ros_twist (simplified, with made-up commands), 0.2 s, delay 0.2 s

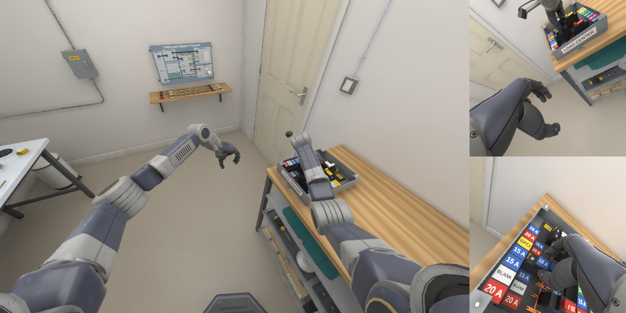R 663 -401 78, 1 -1 -100, 34 -94 1, 18, tips 19 31 123, 23 65 125, 10 64 123, -10 43 56, -22 42 51. L 640 -5 138, 0 0 -100, -48 88 0, 53, tips 15 -13 124, 24 -80 125, 7 -81 126, -10 -41 66, -21 -39 59. Base. Head -3 43. Camera 118 -4 672, 73 -4 -68, -5 -100 0

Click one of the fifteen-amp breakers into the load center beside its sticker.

right_twist: {linear: {x: -0.003, y: -0.009, z: 0.010}, angular: {x: 0.13, y: -0.33, z: 0.08}}
right_gripper: {position: 0.003}
right_thumb: {thumb_x: 0.000, thumb_y: 0.000, thumb_z: 0.000}
right_index: {index_x: 0.000, index_y: 0.000, index_z: 0.000}
right_middle: {middle_x: 0.000, middle_y: 0.000, middle_z: 0.000}
right_ring: {ring_x: 0.000, ring_y: 0.000, ring_z: 0.000}
right_little: {little_x: 0.000, little_y: 0.000, little_z: 0.000}
left_twist: {linear: {x: 0.000, y: 0.000, z: 0.000}, angular: {x: 0.00, y: 0.00, z: 0.00}}
left_gripper: {position: 0.053}
left_thumb: {thumb_x: 0.000, thumb_y: 0.000, thumb_z: 0.000}
left_index: {index_x: 0.000, index_y: 0.000, index_z: 0.000}
left_middle: {middle_x: 0.000, middle_y: 0.000, middle_z: 0.000}
left_ring: {ring_x: 0.000, ring_y: 0.000, ring_z: 0.000}
left_little: {little_x: 0.000, little_y: 0.000, little_z: 0.000}
cmd_vel: {linear: {x: 0.000, y: 0.000}, angular: {z: 0.00}}
head: {pan: 0.00, tilt: 0.00}
